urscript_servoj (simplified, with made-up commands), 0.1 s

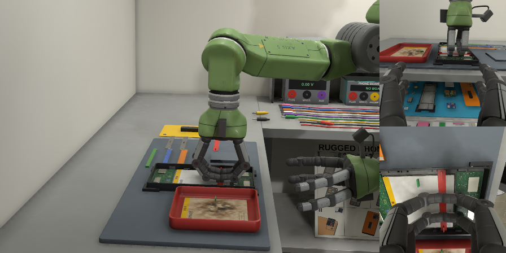R joints -24 -11 44 62 141 116 -15, 447 -37 11, 1 0 -100, -100 0 -1, 0, tips 19 -5 128, 18 4 129, -18 5 129, -18 -5 129. L joints -97 -23 11 78 64 114 -13, 300 4 27, 99 1 -17, 1 -100 0, 126, tips 18 74 147, 18 -74 147, -18 -74 146, -18 74 147. Torso joints 768. Base. Camera 428 1026 379, 7 -97 -24, -100 -8 1
right: servoj([-0.4130, -0.1888, 0.7760, 1.0757, 2.4616, 2.0286, -0.2618])
right: rq_move(255)
right: set_thumb([0.019, -0.005, 0.128])
right: set_index([0.018, 0.004, 0.129])
right: set_middle([-0.018, 0.005, 0.129])
right: set_ring([-0.018, -0.005, 0.129])
left: servoj([-1.7012, -0.4030, 0.1926, 1.3574, 1.1246, 1.9921, -0.2188])
left: rq_move(0)
left: set_thumb([0.018, 0.074, 0.147])
left: set_index([0.018, -0.074, 0.147])
left: set_middle([-0.018, -0.074, 0.146])
left: set_ring([-0.018, 0.074, 0.147])
set_torso([0.768])
set_base([0.000, 0.000, 0.0000])

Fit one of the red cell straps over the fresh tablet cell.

right: servoj([-0.4149, -0.1989, 0.7892, 1.0788, 2.4470, 2.0535, -0.2761])
right: set_thumb([0.019, 0.015, 0.112])
right: set_index([0.018, -0.026, 0.101])
right: set_middle([-0.018, -0.026, 0.101])
right: set_ring([-0.018, 0.026, 0.101])
left: servoj([-1.7031, -0.4062, 0.1952, 1.3622, 1.1224, 1.9962, -0.2244])
set_base([0.000, 0.000, -0.0001])
